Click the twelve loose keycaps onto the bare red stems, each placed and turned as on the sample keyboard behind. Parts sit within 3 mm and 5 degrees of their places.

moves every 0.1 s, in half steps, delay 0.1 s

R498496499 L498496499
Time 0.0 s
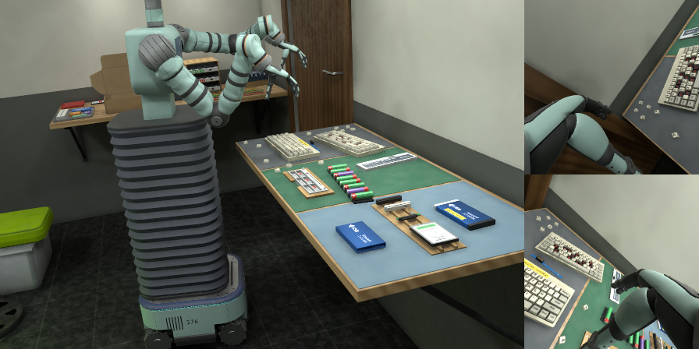C520 R510589670500600500600500506080t513490603i518589604m503590605e451604686 L527580770500600500400500495081t513510603i518411604m503410605e464557830

R500494492500502500500
R510486471498510499500e517492486
R525468431493522496500e537480475
R535446387490536492500e561462463
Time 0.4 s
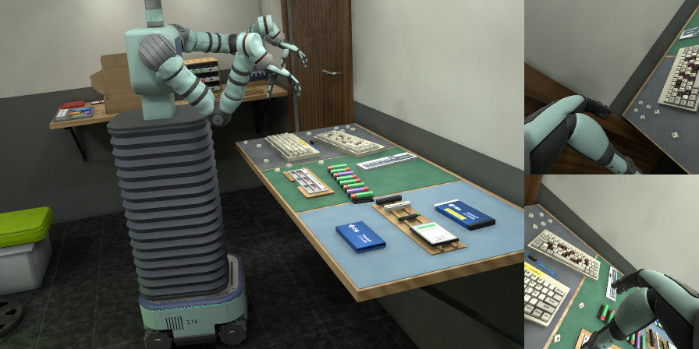C520 R513586663501600497600499497080t513490603i518589604m503590605e455601684 L527580770500600500400500495081t513510603i518411604m503410605e464557830

R536422348489548488500e577442453
R523404318489558488500e586420447 L498498499
R498394299491564490500e587400443
R470400300498564490500e579388443
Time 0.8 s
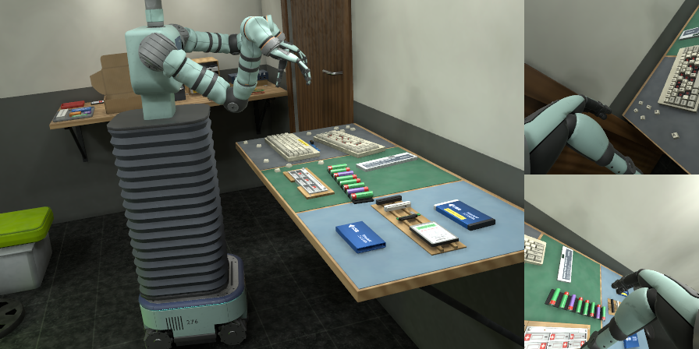C520 R519570631505599491593492463080t513490603i518589604m503590605e469590677 L527580770500600500400500495081t513510603i518411604m503410605e464557830

R445416316503558493500e563380446
R431438346506548501500e546382452
R429462381510538506500e530396460
R439482416510526506500e517418469
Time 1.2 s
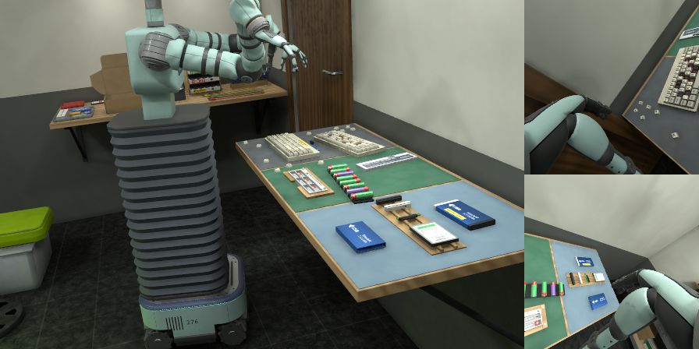C520 R508555594504600495572494430080t513490603i518589604m503590605e484562665 L527580770500600500400500495081t513510603i518411604m503410605e464557830

R457492446507516504500e510442481
R476496475503508503500e504470491
hold
hold
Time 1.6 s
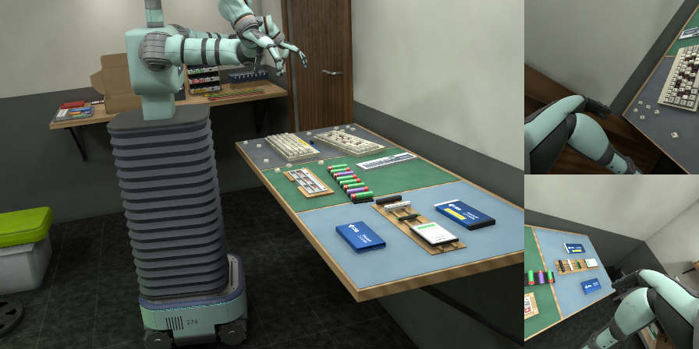C520 R500554584500600501564500423080t513490603i518589604m503590605e486549661 L527580770500600500400500495081t513510603i518411604m503410605e464557830

R498496500
hold
R496498501 L498498500
R498506500e503504505 L498506500e502502501
R500518500500500502500e506510507 L498520500e505508505
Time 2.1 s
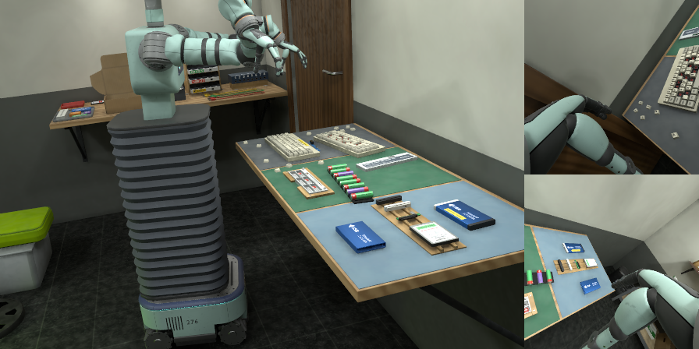C520 R500554584500600500564500423080t513490603i518589604m503590605e486549661 L527581770500600500400500495081t513510603i518411604m503410605e464557830

R499532502e510524508 L498532500e508520506
R500542502e512534507 L500542502e508528508
R500550502e512540507 L500550502e508536508
R498546500e512538506 L498548500e508536506
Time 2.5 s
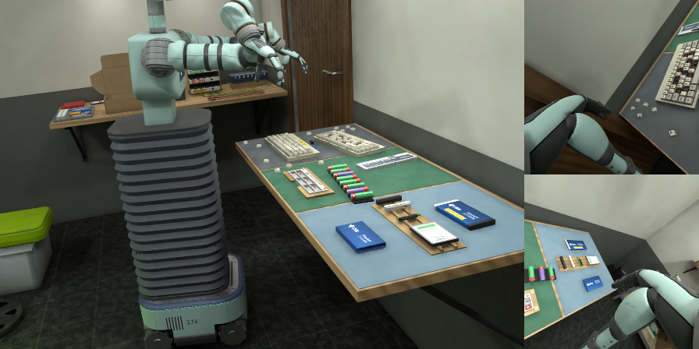C520 R500561584499600500564501423080t513490603i518589604m503590605e488553662 L527588770500600500400500495081t513510603i518411604m503410605e465561831

R496538501e511534504 L496538501500500500500e510532506
R496536501e513534503 L496536501e511532504
R496536501e513536503 L498538500e511536504
R498534500e513534501 L498534500e511534504
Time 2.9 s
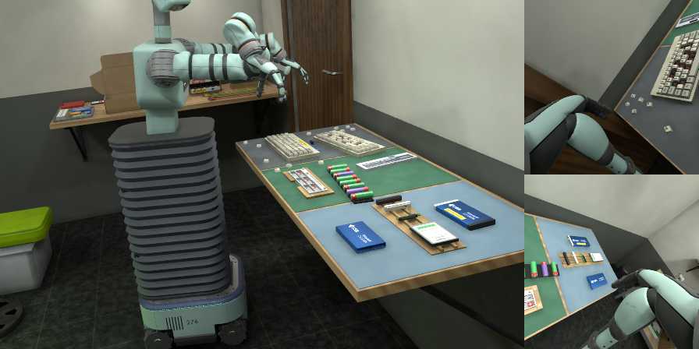C520 R501572584499600500564500423080t513490603i518589604m503590605e491561663 L527599770500600500400500494081t513510603i518411604m503410605e467568833

R500534500e513532501 L498534500e512532506
R498536500e515534503 L498536500500500502500e512532506
R496536501e515536503 L498536500e513532505
R496534501e515534501 L498536500e512532506
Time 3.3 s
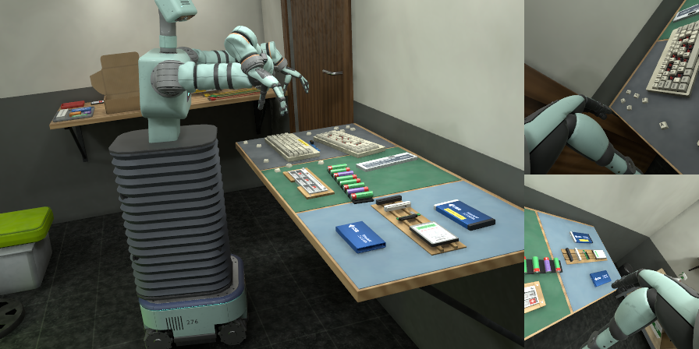C520 R501581584499600500564500423080t513490603i518589604m503590605e494569663 L527608770499600500400499495081t513510603i518411604m503410605e469576835

R498532500e515532501 L496532501e512530506
R496530501e516530500 L496528501e512528506
R496532501e517528502 L496530501e514528507
R496530501e518526500 L496528501500500498500e514526507
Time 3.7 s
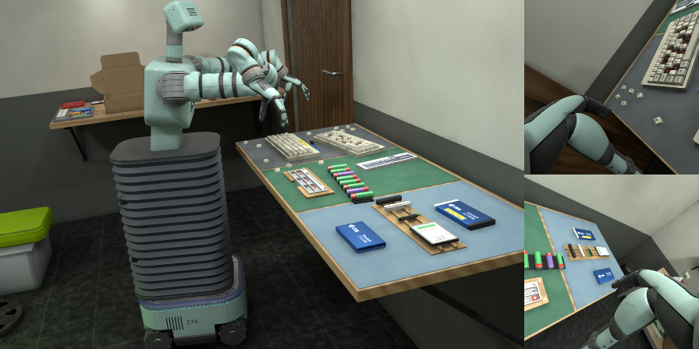C520 R501589584499600500564500423080t513490603i518589604m503590605e497575663 L527616770499600500400499494081t513510603i518411604m503410605e472582836

R496518501e516518498 L498518498e513518505
R494504499e509502502 L496502499e509504502
R494496499500500498500 Le502496502
hold
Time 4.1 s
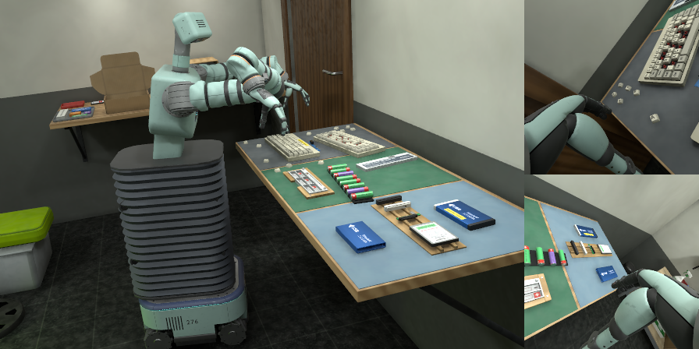C520 R501593584499600500564500423080t513490603i518589604m503590605e500578663 L527620770500600500400500494081t513510603i518411604m503410605e474585838

hold
hold
hold
B500496500
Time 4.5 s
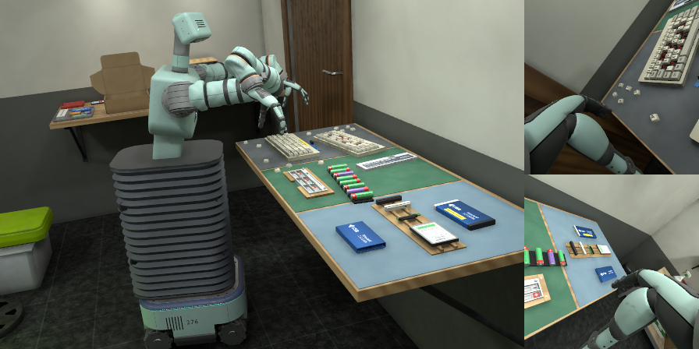C520 R500593584500600500564500423080t513490603i518589604m503590605e500578663 L526620770500600500400500494081t513510603i518411604m503410605e474584838

B499487499
R497500497 B499475498
B498464497
B497454496
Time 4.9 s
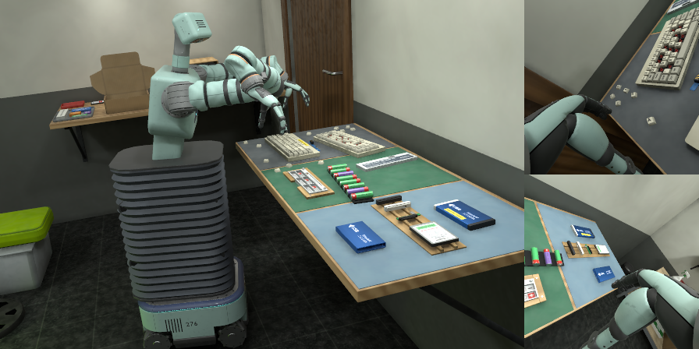C520 R500592580500600499564499423080t513490603i518589604m503590605e500578657 L527620766500600499400500495081t513510603i518411604m503410605e474584832

B497446495
B496440494
B496437494
B496437494
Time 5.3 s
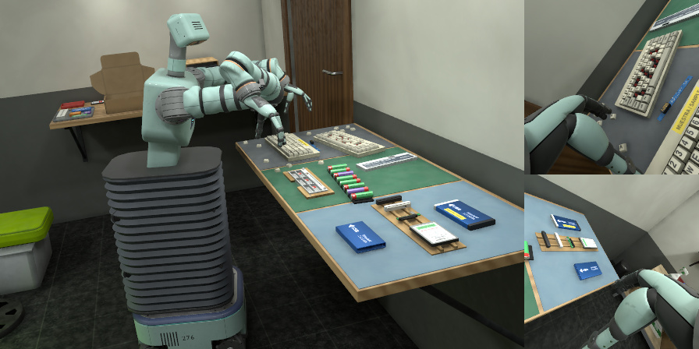C520 R497593554500600500563500422080t513490603i518589604m503590605e499578633 L527620739500600500400500496081t513510603i518411604m503410605e476584808

B496438495
B497441495
B497446495
B497454496
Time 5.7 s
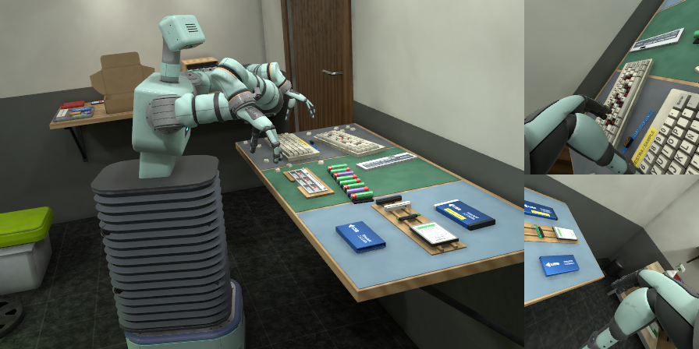C520 R494593524500600500561500421080t513490603i518589604m503590605e497578604 L527620709500600500400500498081t513510603i518411604m503410605e477584779

B498464497
B499475497
B499487498
hold
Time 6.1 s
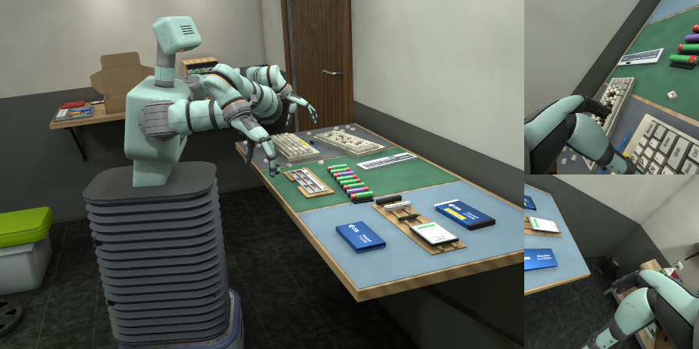C520 R492594506500600500561500420080t513490603i518589604m503590605e496578587 L527620691500600501400500499081t513510603i518411604m503410605e477585762

hold
hold
hold
hold
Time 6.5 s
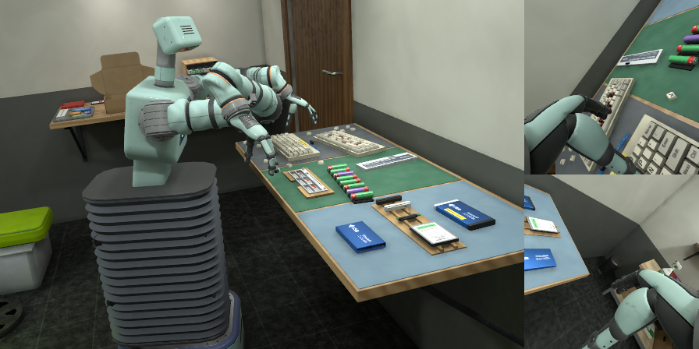C520 R492593507500600500560500420080t513490603i518589604m503590605e496578585 L527620691500600500400500499081t513510603i518411604m503410605e477585761

hold
hold
hold
hold
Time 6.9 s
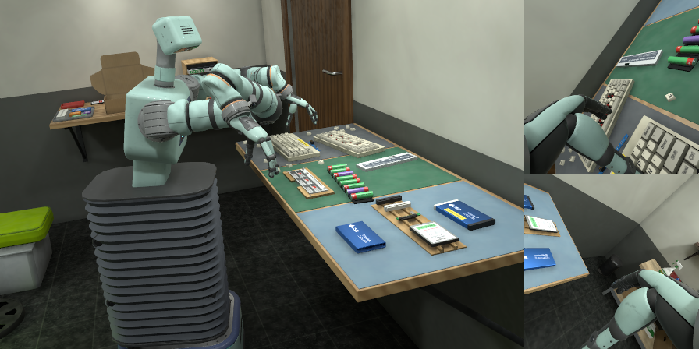C520 R492593506500600500560500420080t513490603i518589604m503590605e496578585 L527620690500600500400500499081t513510603i518411604m503410605e477585761

Li499500500m500506500
Li498500500m500528495
Li496500500m501547477
Li496500500m502544463
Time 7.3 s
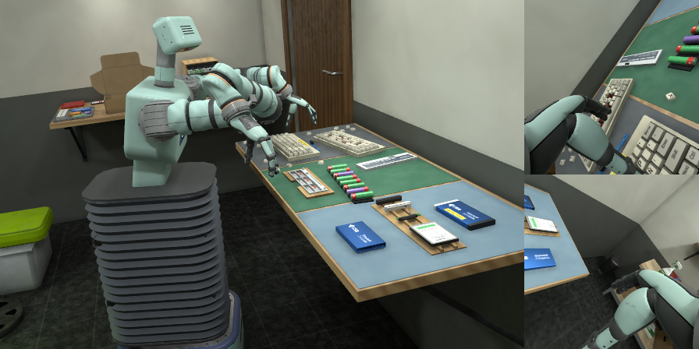C520 R492593506500600500560500420080t513490603i518589604m503590605e496578585 L527620691500600500400500499081t513510603i517411604m503419605e477585761

Lm503526466
hold
Lm500502493
Lm500501495
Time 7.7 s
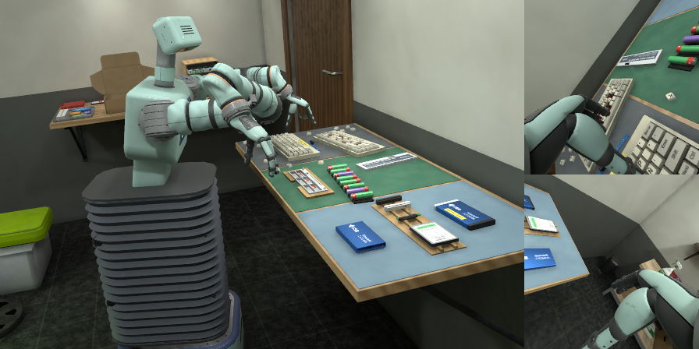C520 R492593506500600500560500420080t513490603i518589604m503590605e496578585 L527620691500600500400500499061t513511603i513412604m505463568e477585761

L496498499500502500500t500498501i500503501m500500496
L484498496500516500500t500492501i500508499
L471502493500532500500t500489498i500512494
L462508492500546500500t500488494i500512489
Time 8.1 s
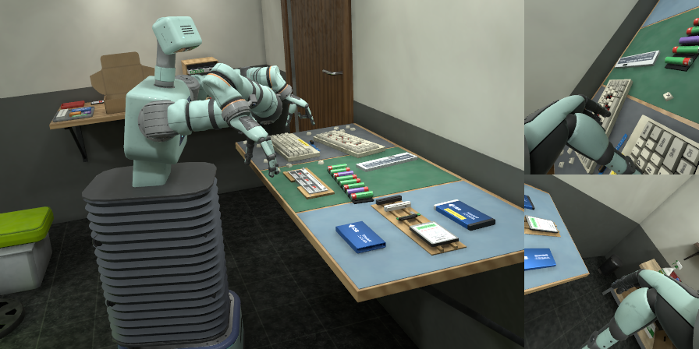C520 R492593506500600500560500420080t513490603i518589604m503590605e496578585 L525620690500600500400499504057t513509604i513416605m505463563e477585761

L458514489500556500500i500510487
L455522487498562501500i500510492
L453526488498564501500t497502492i501510496
L453528488498564501500i501510499
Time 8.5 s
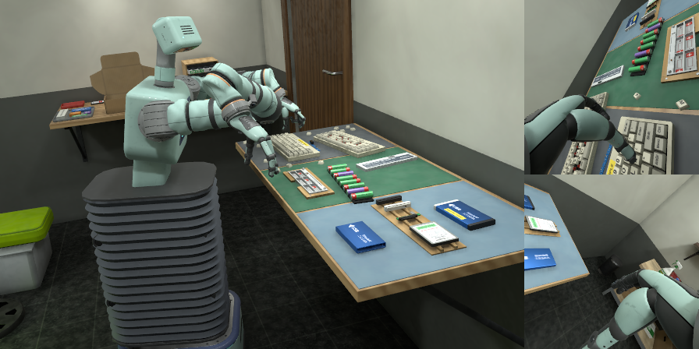C520 R492593506500600500560500420080t513490603i518589604m503590605e496578585 L517624688500600500410500543031t514491605i513432592m505463563e471590767

L455530487500562500500t499501488i501505500
L455530487500562500500t499494492i500503500
L453526486500562500500t501490495
L451524487500562500500t501490497i500501500
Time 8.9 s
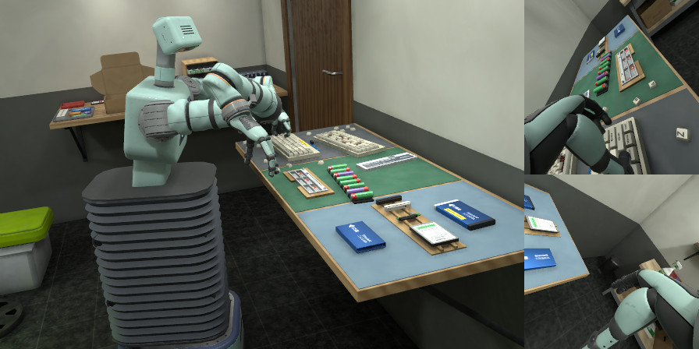C520 R492593506500600500560500420080t513490603i518589604m503590605e496578585 L507631685500600500440500580028t513492594i514440592m505463563e465596771

L453522486500564500500e498532494
L457520487500562500500t500497499
L462516490501558502500t500498500
L469516492501550502500t500498500
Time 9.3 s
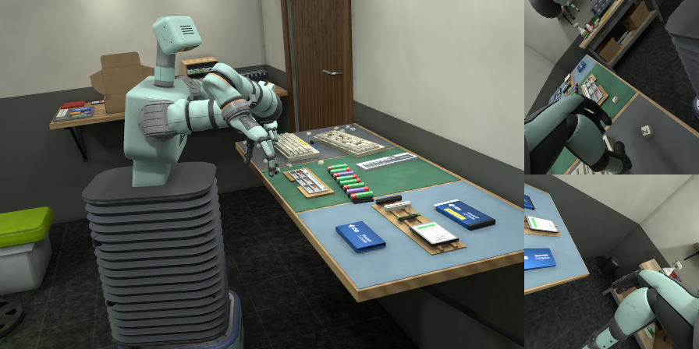C520 R492593506500600500560500420080t513490603i518589604m503590605e496578585 L497636682501600500483500599017t514482591i514441592m505463563e464602770

L478516494500542500500t500498499i501504498m500500499
L487514497500530500500t500499500i500501500m499500500
L491512498500520500500m499500500
L496506499500512500500i499498501m500500501
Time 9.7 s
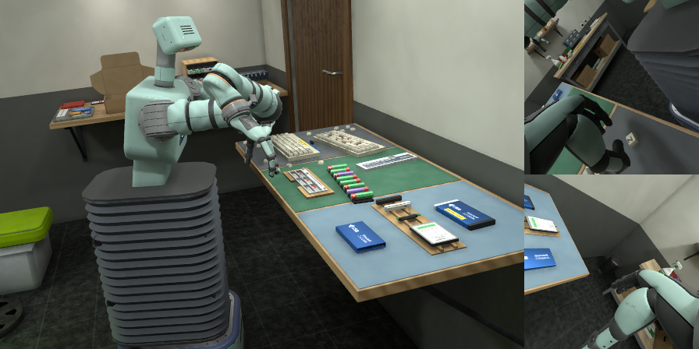C520 R492593506500600500560500420080t513490603i518589604m503590605e496578585 L492641680500600500517500599014t514480590i515443591m505463562e467606767

L498500501
hold
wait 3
L498496501
L496494501
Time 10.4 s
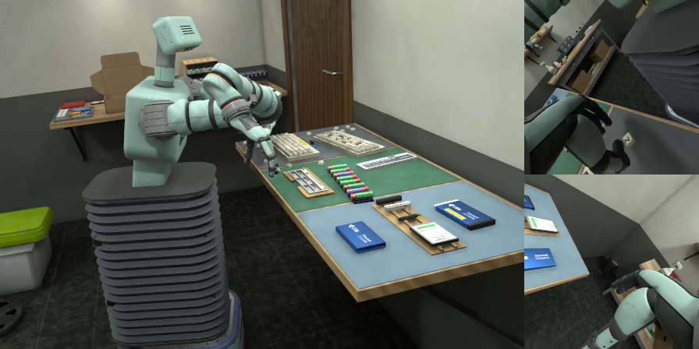C520 R492593506500600500560500420080t513490603i518589604m503590605e496578585 L492641680500600500520500598015t514480591i514441592m505463563e467606767

hold
hold
hold
L499516496
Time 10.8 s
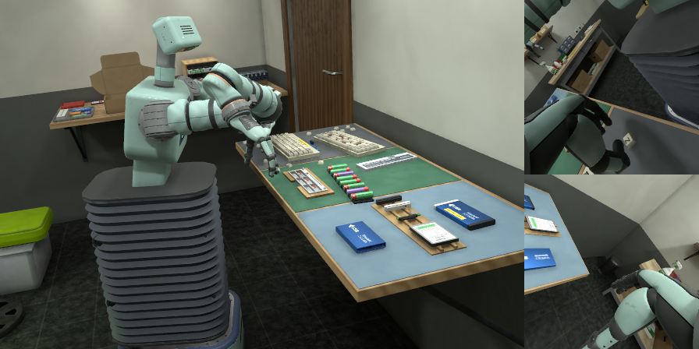C520 R492593506500600500560500420080t513490603i518589604m503590605e496578585 L492641680500600500520500598015t514480591i514441592m505463563e467606767

L499534496500502500500
L499540498
L498538499
L498528499
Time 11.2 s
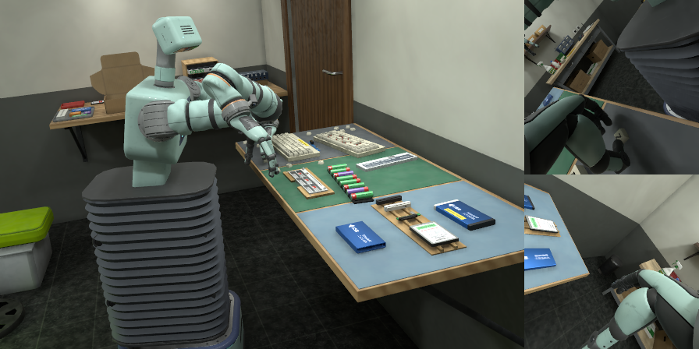C520 R492593506500600500560500420080t513490603i518589604m503590605e496578585 L492649680500600500521500598015t514480591i514441592m505463563e466610766

L498516501
L498504501
hold
hold
L498496501
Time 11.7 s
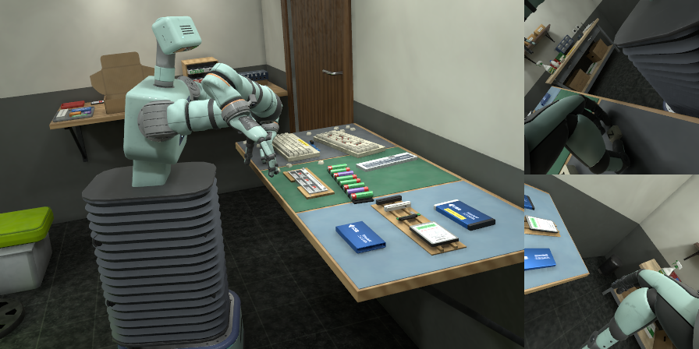C520 R492593506500600500560500420080t513490603i518589604m503590605e496578585 L492652679500600500521500598015t514480591i514441591m505463563e465613766

L498490501t500497500i500502501
L498490501t501495500i501505500
L498492501
Li501505500
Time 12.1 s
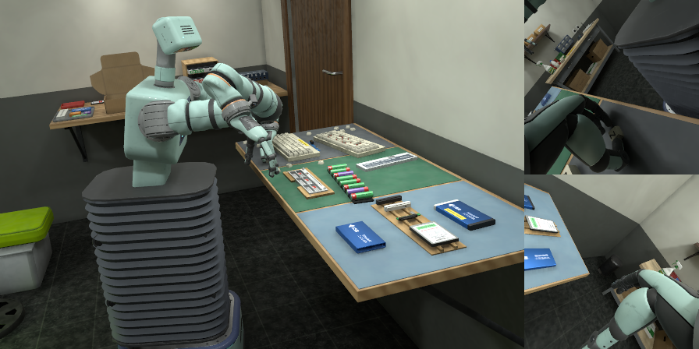C520 R492593506500600500560500420080t513490603i518589604m503590605e496578585 L492651679500600500521500598011t514477591i515444592m505463563e465612766

Lt500498500i500505500
Li500505500
Lt500498500i500505500
Lt500497500i501505500
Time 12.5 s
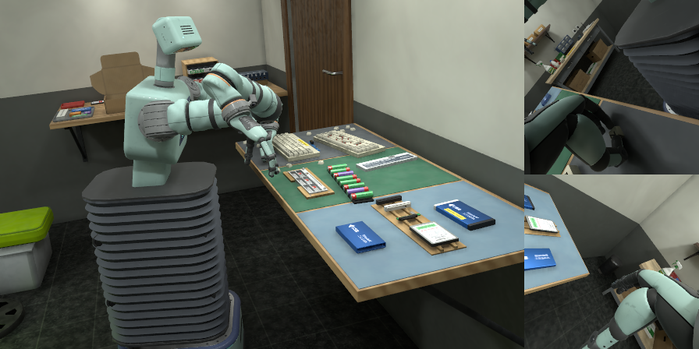C520 R492593506500600500560500420080t513490603i518589604m503590605e496578585 L492650680500600500521500598005t515474591i515450592m505463563e465612766

Lt500501499i500501499m500500499
Lt500498498i500503498m500500498
Lm500500497
Lt501496499i501503499
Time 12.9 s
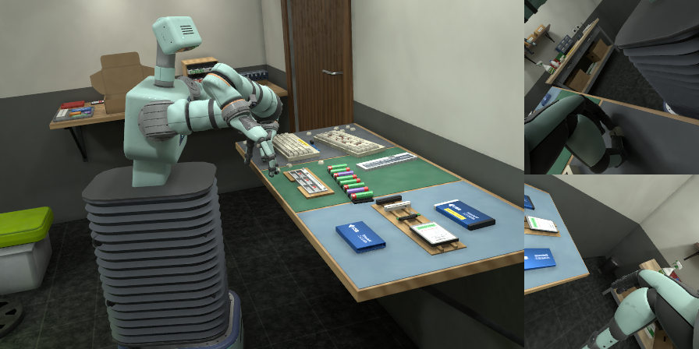C520 R492593506500600500560500420080t513490603i518589604m503590605e496578585 L492650680500600500521500598005t514475590i515451592m505463562e465612766

Lm500500497
hold
Li500504498m500500497
hold
hold
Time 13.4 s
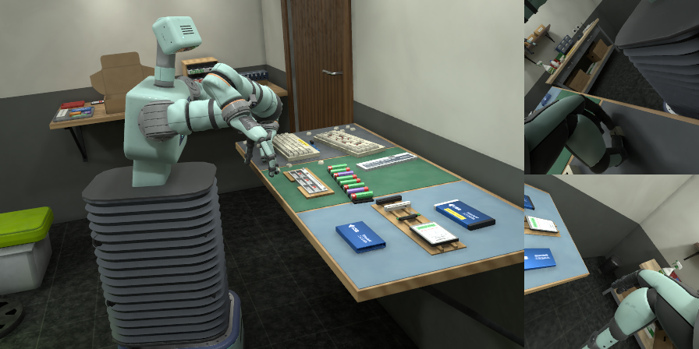C520 R492593506500600500560500420080t513490603i518589604m503590605e496578585 L492650680500600500521500598005t515475591i515451592m505463558e465612766

Lm500500498
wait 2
L498486501
L498474501
L498464501
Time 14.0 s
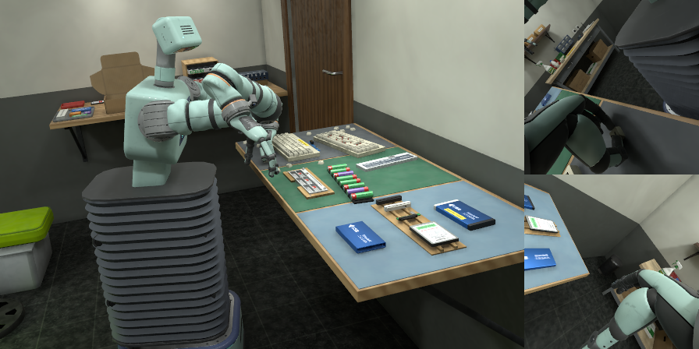C520 R492593506500600500560500420080t513490603i518589604m503590605e496578585 L492649680500600500521500598005t515475591i515451592m505463555e466611766

L501458504
L519446517500486500500
L542440532500470500500
L563458547500464500500
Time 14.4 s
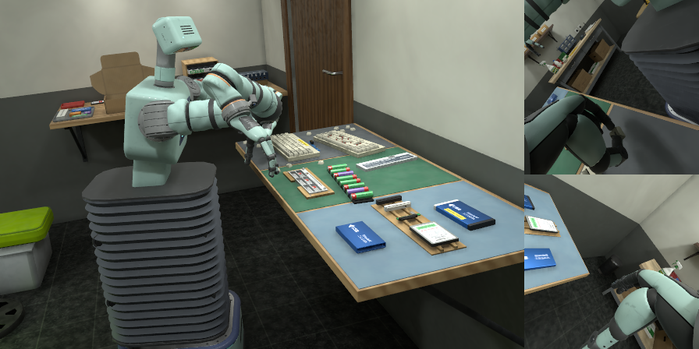C520 R492593506500600500560500420080t513490603i518589604m503590605e496578585 L494640681500600500517500599005t515475591i515451592m505463555e467605768

L578480557500462500500
L583494562500462500500
L584498564501462498500
L586498563501464498500
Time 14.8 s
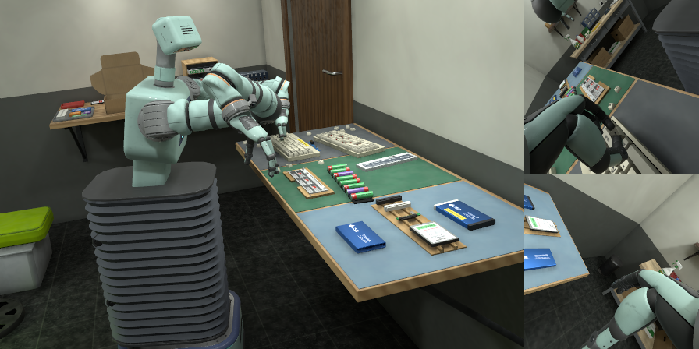C520 R492593506500600500560500420080t513490603i518589604m503590605e496578585 L513635695499600500485500599005t515475591i515451592m505463555e463599772

L585498562501468498500
L583498562502474499500
L583498562502478499500
L585500562501482498500
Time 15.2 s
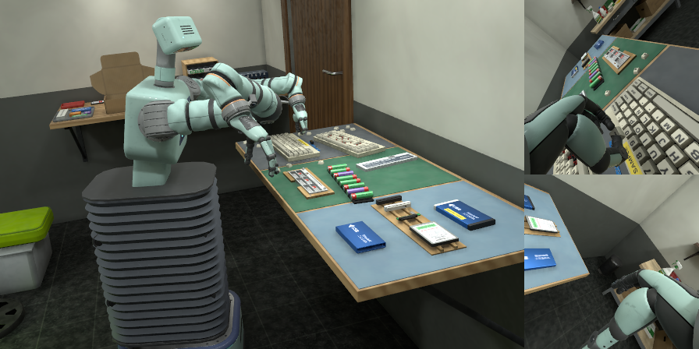C520 R492593506500600500560500420080t513490603i518589604m503590605e496578585 L529635707499600500466500594005t515475591i515451592m505463555e465598771

L583502560501488498500
L576512556501492498500
L565526548501494498500
L544532531501496498500
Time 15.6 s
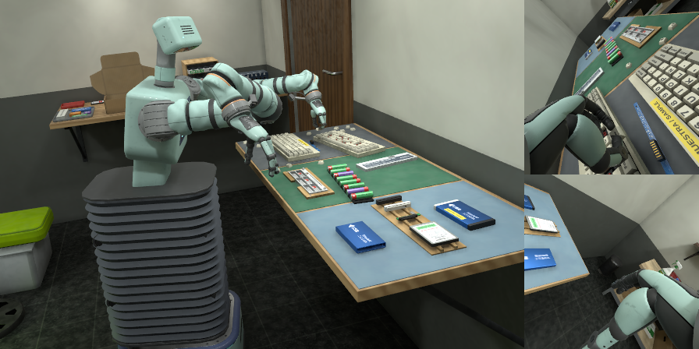C520 R492593506500600500560500420080t513490603i518589604m503590605e496578585 L548636720499600500456500590005t515475591i515451592m505463555e471599765

L521530515
L506518507502498499500
hold
hold
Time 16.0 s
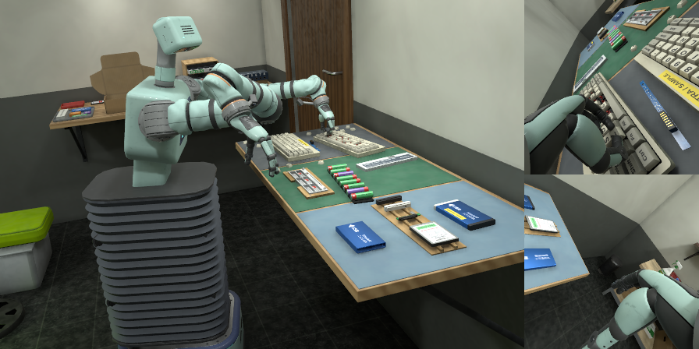C520 R492593506500600500560500420080t513490603i518589604m503590605e496578585 L554642725499600500454500589005t515475591i515451592m505463555e474602761

hold
L501498496
L504500493499502498500
L503502495
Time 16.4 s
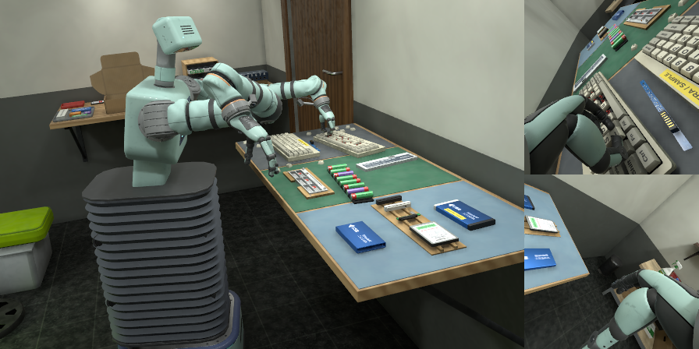C520 R492593506500600500560500420080t513490603i518589604m503590605e496578585 L555643724500600500454500589005t515475591i515451592m505463555e475602761

L499506498
L498506499
L498504499
hold
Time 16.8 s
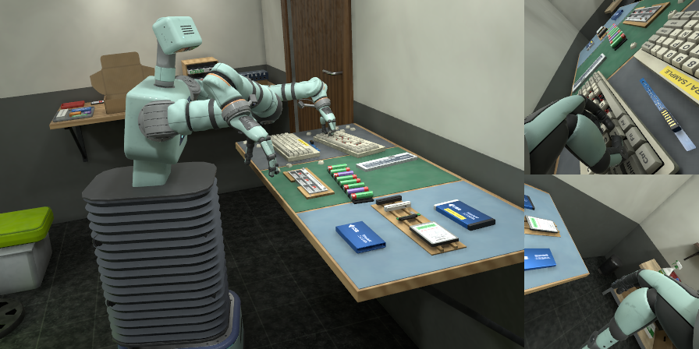C520 R492593506500600500560500420080t513490603i518589604m503590605e496578585 L555644724500600500455500589005t515475591i515451592m505463555e475603760

hold
Lt499496498
hold
Lt499497499i500503499
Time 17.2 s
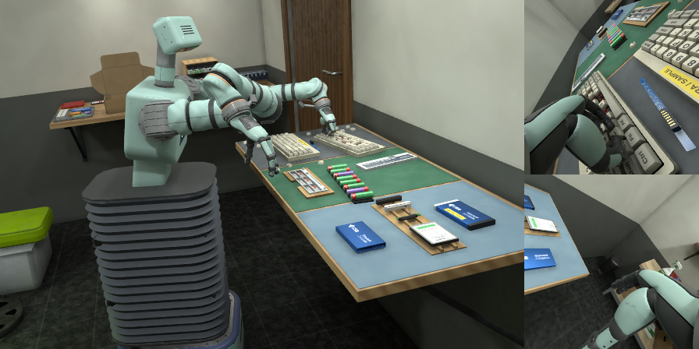C520 R492593506500600500560500420080t513490603i518589604m503590605e496578585 L555645724500600500455500589005t515475591i515451592m505463555e475603759

Lt500499500i500501500
Lt501501500i500499500
Lt501502500i500498500
Lt501503500i500497500
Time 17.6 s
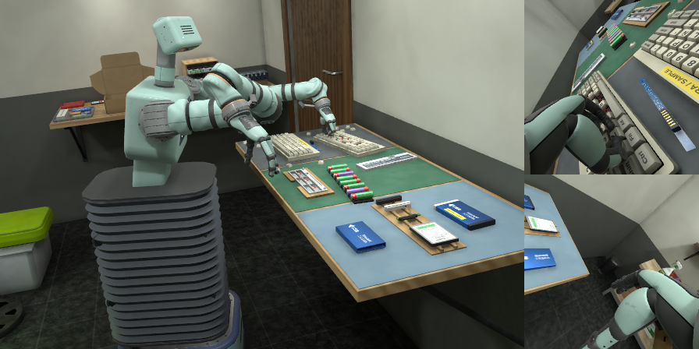C520 R492593506500600500560500420080t513490603i518589604m503590605e496578585 L555645724500600500455500589006t515475591i515451592m505463555e475603759

Lt500503500
Lt500501500i499498500
Li499498500
Lt500499500
hold
Li500499500
